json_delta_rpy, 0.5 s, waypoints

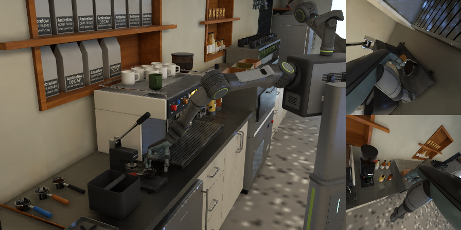R 699 8 883, 0 0 -100, 100 0 0, 114, tips 18 -13 147, 25 124 148, 5 125 149, -15 125 145, -33 123 122. L 166 890 94, -29 24 -93, -77 -64 7, 92, tips 18 -1 148, 28 -110 149, 7 -111 149, -12 -48 78, -26 -46 71. Camera -1355 1319 892, 90 -31 -31, -32 -95 0

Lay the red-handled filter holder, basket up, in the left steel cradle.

{"right": {"position": {"x": 0.0, "y": 0.5, "z": -0.1}, "thumb": {"thumb_x": 0.0, "thumb_y": 0.1, "thumb_z": 0.0}}, "left": {"position": {"x": 34.7, "y": 27.9, "z": -30.6}, "rotation": {"roll": -2.8, "pitch": -2.8, "yaw": -10.2}, "thumb": {"thumb_x": 0.1, "thumb_y": 0.1, "thumb_z": 0.0}, "index": {"index_x": -0.1, "index_y": -0.9, "index_z": 0.4}, "middle": {"middle_x": 0.0, "middle_y": -0.7, "middle_z": 0.0}, "ring": {"ring_x": -0.1, "ring_y": 0.6, "ring_z": 0.3}, "little": {"little_x": 0.4, "little_y": -0.7, "little_z": -0.3}}}
